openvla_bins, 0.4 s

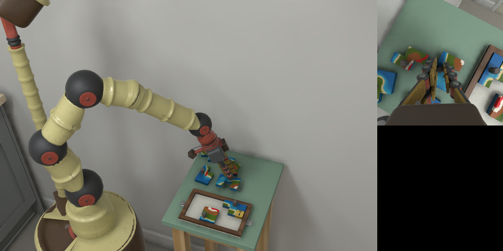R 152 178 1719, 42 65 63, 15 64 -76, 13. Camera 1313, -5 -76 -65

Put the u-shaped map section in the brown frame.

126 122 122 128 128 128 0
